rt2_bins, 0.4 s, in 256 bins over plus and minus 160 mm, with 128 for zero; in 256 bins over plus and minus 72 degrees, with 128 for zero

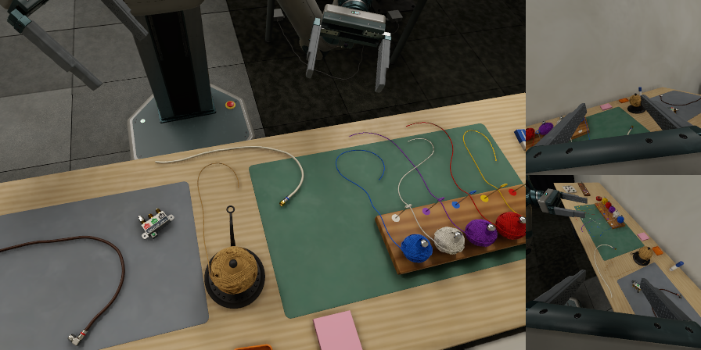R 454 -84 1094, 44 52 -73, 80 -60 5, 128. L 534 323 1030, 89 -45 -7, -44 -89 4, 128. Base. Camera 955 17 1519, -45 16 -88, 27 96 4

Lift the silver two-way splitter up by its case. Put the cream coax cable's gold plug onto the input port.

0 128 128 128 128 128 128 0 128 128 128 128 128 128 0 139 169 128
